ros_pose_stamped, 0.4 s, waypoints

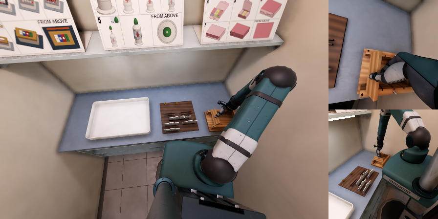R 471 -181 122, -50 18 -85, 79 -30 -53, 0, tips 38 32 125, 20 44 117, 5 36 71. Base. Camera 4 185 964, 47 9 -88, 18 -98 0
pose: {position: {x: 0.4714, y: -0.1809, z: 0.1222}, orientation: {x: -0.792, y: -0.546, z: 0.159, w: 0.224}}
gripper: {position: 0.0000}
thumb: {thumb_x: 0.0382, thumb_y: 0.0317, thumb_z: 0.1251}
index: {index_x: 0.0196, index_y: 0.0444, index_z: 0.1169}
middle: {middle_x: 0.0052, middle_y: 0.0363, middle_z: 0.0708}
base: {forward: 0.0000, left: 0.0000, turn_left: 0.000}

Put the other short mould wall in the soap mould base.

pose: {position: {x: 0.4687, y: -0.1812, z: 0.1176}, orientation: {x: -0.792, y: -0.545, z: 0.160, w: 0.223}}
thumb: {thumb_x: 0.0332, thumb_y: 0.0375, thumb_z: 0.1247}
index: {index_x: 0.0198, index_y: 0.0402, index_z: 0.1143}
middle: {middle_x: 0.0052, middle_y: 0.0362, middle_z: 0.0708}
